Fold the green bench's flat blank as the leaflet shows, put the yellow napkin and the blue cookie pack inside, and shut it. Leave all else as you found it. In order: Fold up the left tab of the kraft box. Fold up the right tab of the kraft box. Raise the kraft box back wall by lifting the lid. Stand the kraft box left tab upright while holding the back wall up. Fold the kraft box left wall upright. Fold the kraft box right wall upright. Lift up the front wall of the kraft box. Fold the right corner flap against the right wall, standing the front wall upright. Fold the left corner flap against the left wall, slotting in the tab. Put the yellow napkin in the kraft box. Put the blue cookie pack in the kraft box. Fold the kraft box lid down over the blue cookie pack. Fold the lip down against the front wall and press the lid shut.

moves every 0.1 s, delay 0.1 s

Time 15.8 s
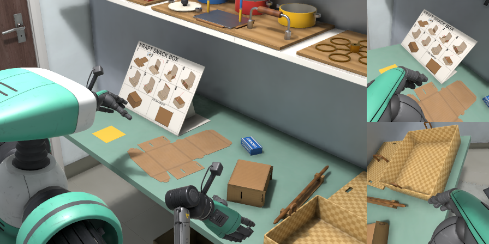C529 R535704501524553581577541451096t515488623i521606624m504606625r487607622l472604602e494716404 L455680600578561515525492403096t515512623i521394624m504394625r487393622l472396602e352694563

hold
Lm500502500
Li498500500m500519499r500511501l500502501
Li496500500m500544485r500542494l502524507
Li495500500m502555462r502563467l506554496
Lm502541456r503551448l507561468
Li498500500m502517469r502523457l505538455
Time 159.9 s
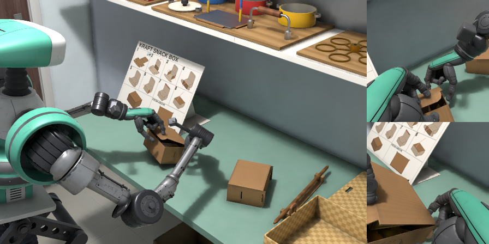C529 R506728615467590529534483592033t515512624i516578625m506543574r490541566l479539560e473708508 L479711609548586484419536454016t515474624i515429626m507457574r490460566l479461559e368714644

Ri500499500 Li499498500
Li500498500
Ri500500499 Li500498500
Li500498500
Ri500500499
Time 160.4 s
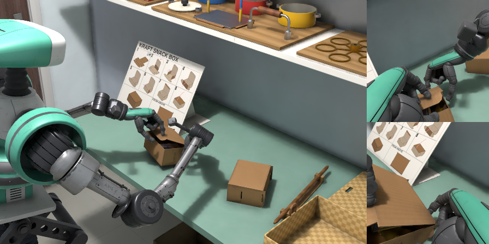C529 R506728615467590529534483593034t515512624i516579625m506543574r490541566l479539560e473708508 L479711609547586484419536454015t515474624i515432626m507457574r490460566l479461559e368714644

Ri500500501 Li499498500
Ri500500501
hold
hold
L498499499
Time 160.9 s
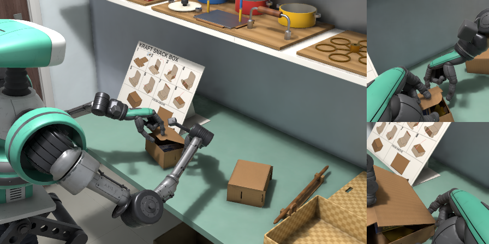C529 R506727615467590529534482593035t515512624i515581626m506543574r490541566l479539560e473708508 L479711609547587484419536454014t515474624i515432625m507457574r490460566l479461559e369714644

L496498498i500498501
L496497498i500499501
Ri499501500 L496496498i500501500
R501500501 L496495497i500502499
R502500501 L496494498i500502499
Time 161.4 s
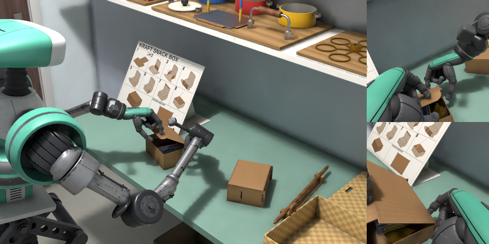C529 R506728615467590529534482593035t515512624i515581626m506543574r490541566l479539560e473708508 L478710608547587484419536454015t515474624i515431626m507457574r490460566l479461559e368714644

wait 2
R500499500
hold
Lt500502500i500498500
R498497499500501500500 L504497503t500505500i500495500
R496495499501501500500 L510492507500501500500
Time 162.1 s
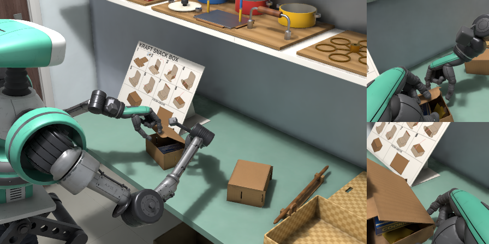C529 R507728615467590529534482593036t515512624i515581626m506543574r490541566l479539560e473707509 L477708608547587484419536454016t515475624i515431625m507457574r490460566l479461559e368714644

R496495499501501500500 L514494510500502500500
L516500510
R499499499 L512508508
L507513504e498500500
L500517500500500501500
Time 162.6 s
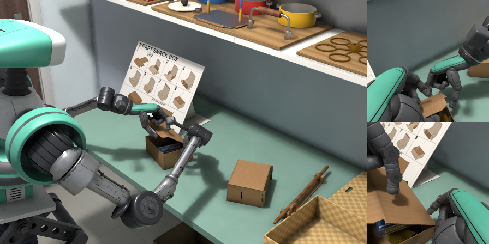C529 R505726615468590530535482592036t515512624i515582626m506543574r490541566l479539560e473708507 L484709612547587483418535455022t515479624i515427625m507457574r490460566l479461559e372712645

R500499500 L495516497499500503500
L492515496497500505500
Ri501500499 L493512496496500506500
L496509497496500507500
L498505499496500508500
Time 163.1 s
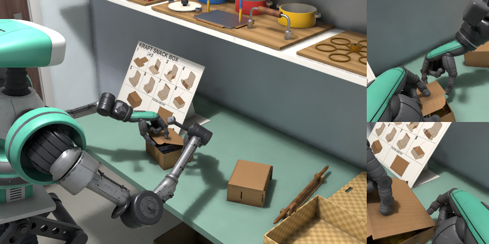C529 R505726615468590530535482592036t515512624i515582625m506543574r490541566l479539560e473708507 L481716611541589479416528454022t515479624i515427625m507457574r490460566l479461559e369713644

L499502500497500506500
Ri500500501
hold
hold
hold
L500499499499500501500
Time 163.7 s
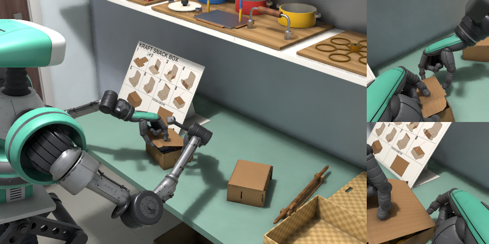C529 R505726615468590530535482592036t515512624i515582626m506543574r490541566l479539560e473708507 L481717611535591476414521453022t515479624i515427625m507457574r490460566l479461559e371713644

R501502499499501500500 L500498499497500505500
R501503499 L500498499495499509500
R501502499499501500500 L501498500496499508500
L502499501497500505500
L503500502
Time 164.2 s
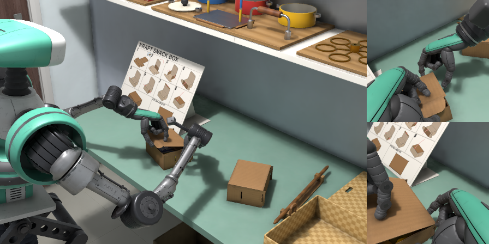C529 R506727614468590529536483592036t515512624i515582626m506543574r490541566l479539560e473708507 L481717610526592472413510452022t515479624i515427625m507457574r490460566l479461559e375712644

L503501502501500499500
R500500500 L503502501503500496500
L502503501503500494500
L502503501503500493500
L502503501504500493500
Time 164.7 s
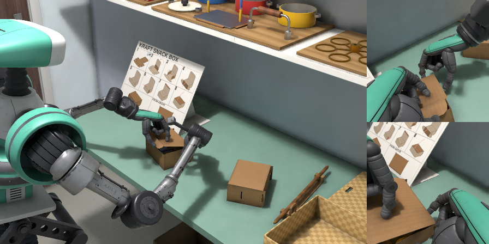C529 R506727614468590529536483592036t515512624i515582626m506543574r490541566l479539560e473708507 L482718611530592474413515452022t515479624i515427625m507457574r490460566l479461559e375712644

L503503502504500493500
L503503502503500494500
L504502502502500496500
Ri500499499 L504502502
Ri500498499 L505502503t500498500
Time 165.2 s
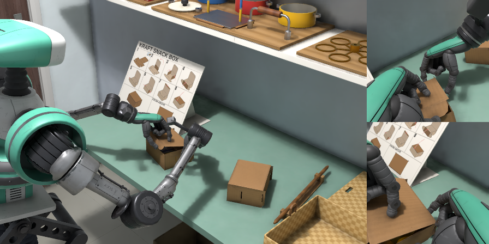C529 R506727614468590529536483592036t515512624i515583626m506543574r490541566l479539560e473708507 L484719612539590478415526453024t515481624i515427625m507457574r490460566l479461559e371714643

L505501503
Lt500497500
Ri500497500 L501500501t500496500
Lt500495500
hold
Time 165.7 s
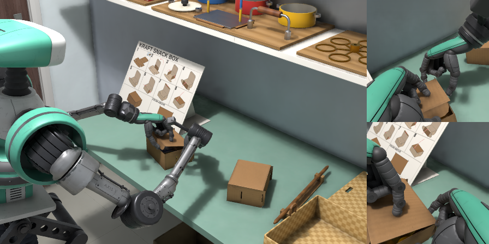C529 R506727614468590529536483592036t515512624i514583625m506543574r490541566l479539560e473708507 L486720613539590478415526453024t515481625i515427625m507457574r490460566l479461559e372714643

Ri501497501 Lt500495500
hold
Ri501496501
Ri501496500
hold
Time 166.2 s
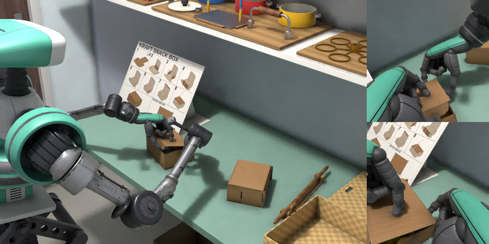C529 R506727614468590530536483592036t515512624i514582626m506543574r490541566l479539560e473708507 L485720613539590479415526453022t515479625i515427625m507457574r490460566l479461559e372714643

L501500500500500501500t500496499
L503500501
Ri501496500 L504500501499499502500
L505499502497500505500
L505499502495500508500e514492504
L505500503495500508500i500501501
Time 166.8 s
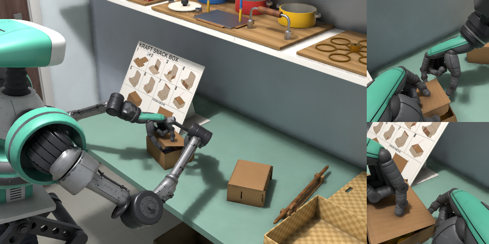C529 R506727614468590530536483592036t515512624i515582626m506543574r490541566l479539560e473708507 L487719613536590477415522453022t515479625i515427625m507457574r490460566l479461559e374713643

L503501502496500507500
L502503501t501495499
Ri502495499 L500505500
L500506500501500500500t501494499
L500507500501500498500t502493499i500499500
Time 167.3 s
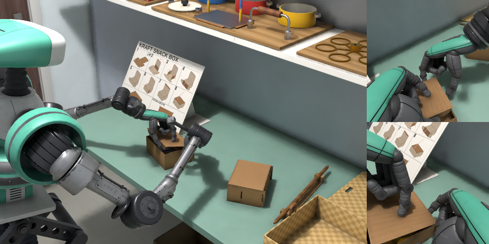C529 R506727614468590530536483592036t515512624i515582625m506543574r490541566l479539560e473708507 L488719614528592473413512452024t514481625i515428626m507457574r490460566l479461559e378711644

L499507499501500497500t502492498
Ri501494500 L499507499501500498500t501491498
L500505499501500499500t501490498
Li499499500
Lt502490499
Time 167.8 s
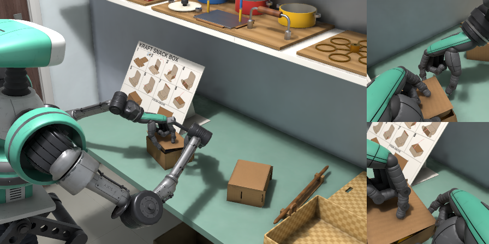C529 R506727614468590529536483592036t515512624i515582625m506543574r490541566l479539560e473708507 L487721614533591475414518452024t515481624i516428626m507457574r490460566l479461559e376712644

hold
Ri501493500 Lt502489499i499499500
hold
hold
hold
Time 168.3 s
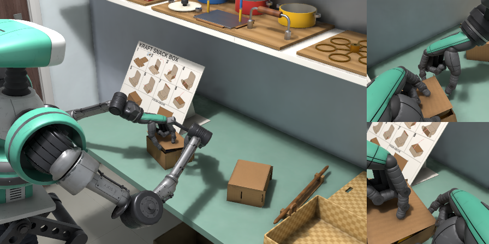C529 R506727614468590530536483592036t515512624i515582625m506543574r490541566l479539560e473708507 L487721614533591475414518452023t514480625i515427625m507457574r490460566l479461559e375712644

hold
Lt503490498
Ri502493501
Ri502492501
L500504501
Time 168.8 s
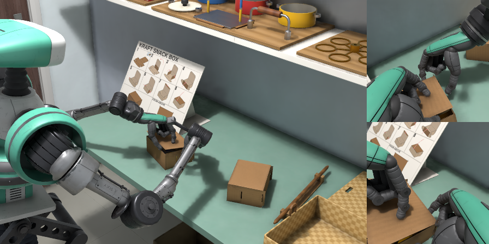C529 R506727614468590530536483592036t515512624i515582625m506543574r490541566l479539560e473708507 L487721614533591475414518452022t515479624i515427625m507457574r490460566l479461559e375712644

L500505501
Ri502493499 L501506501499500503500i499500500
L501505501497500506500
L500505501494499511500t503491498
L499506500492499516500
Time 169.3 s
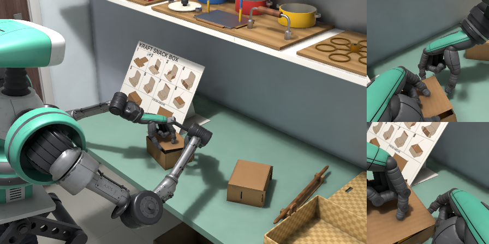C529 R506727614468590530536483592036t515512624i515582626m506543574r490541566l479539560e473708507 L487722613531591474414516452022t515479624i515427625m507457574r490460566l479461559e376712644

R499500500 L499506500491500517500
R500500501i501493499 L499503500492500515500t501492499i500503500
R502499501 L498503499494500512500t499504501i501501500
R502499501i500498500 L498505499496500509500t498507501i500501500
Ri499500500
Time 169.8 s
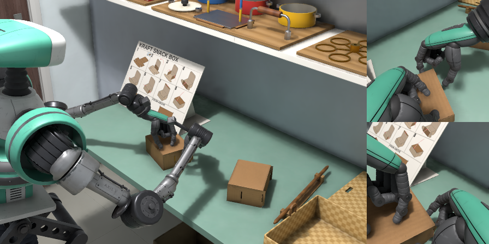C529 R506727615468590529536483592033t515512624i516576625m506543574r490541566l479539560e473707508 L486722613511592463413491451016t517472623i515426625m507457574r490460566l479461559e384709643

Ri499503500 L498507499498501503500t499503500i500503500
Ri499505500
Li500504500
Ri499503500 L498507498i499504500
Li499505500
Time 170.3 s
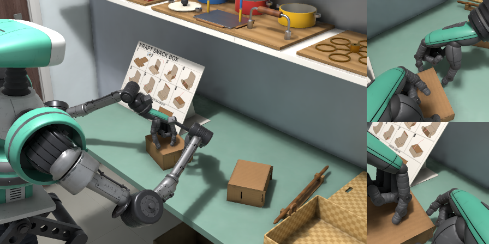C529 R507727615468590529536483592035t515512624i515580625m506543574r490541566l479539560e473707508 L486722613509592461413488452022t515478624i516425625m507457574r490460566l479461559e385708643

hold
L498506498500500502500i499505500
L499504499500500501500i499506500
L499501499501500499500
L499498499502500497500
L498495499503500495500i500503499
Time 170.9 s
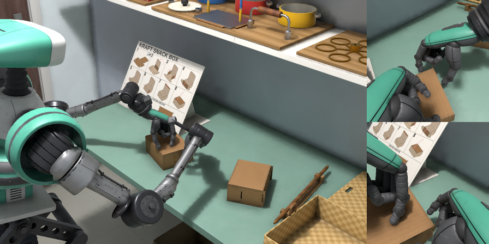C529 R507727615468590529536483592035t515512624i515581625m506543574r490541566l479539560e473707508 L486722613510592463413490452020t515478624i515430626m507457574r490460566l479461559e385709643

L499495499i500499500
R500500500 Li501497500
L500499499i500496500
hold
R500499500 Lt500501501i500498500
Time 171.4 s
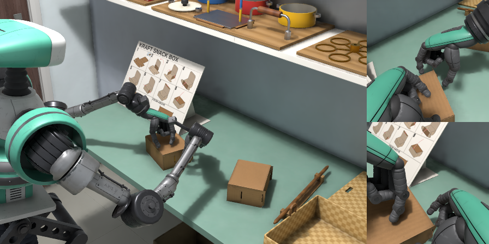C529 R507727615468590529536483592035t515512624i515581625m506543574r490541566l479539560e473707508 L486720613514593465413495452021t515479624i515428625m507457574r490460566l479461559e383709643

R502490497t500494500i500506500 L496488503501501499500t500507500i500493500
R506478492500501500500t500489500i500512500 L491473507502502497500t500512500i500488500
R505471481502504498500t500484500i500516500 L482471518505504494500t500516500i500484500
R498473469503509496500t501483500i501515500 L472482530507508490500t500517500i500483500e459494523
R490478461504512494500t501486499i501513499 L466491538509510487500t500518500i500483500
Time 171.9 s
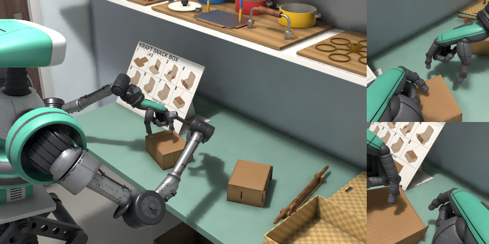C529 R508718610471590532539481590056t515499624i514596625m506543574r490541566l479539560e475706505 L481712618518593468411502455043t515493624i515413626m507457574r490460566l479461559e381707646

R486481459505514493500t500492499 L464493541509511486500t500517498i500484498
R485483459505514492500 L465494541509511486500
R485484459505514493500 L465494542510511486500t500505499
R486486463504512494500 L468495538509510487500t500502500
R488488468504511494500 L471495534508509488500
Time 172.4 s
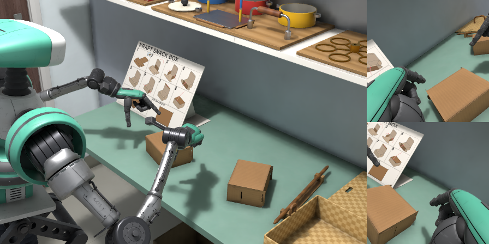C529 R502709590492589544556467576071t515488623i515604624m506543574r490541566l479539560e467707479 L465708640536591479408531475072t515512623i515394624m507457574r490460566l479461559e349702657

R492492479503507496500 L481497523505506492500
L492498511
R501500498
hold
hold
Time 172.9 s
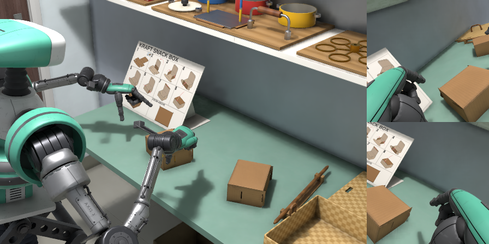C529 R499706583499588547560462571071t515488623i515604624m506543574r490541566l479539560e460705468 L459707648543588481410541484072t515512623i515394624m507457574r490460566l479461559e333693659

hold
hold
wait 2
L499499500
L499499500
hold
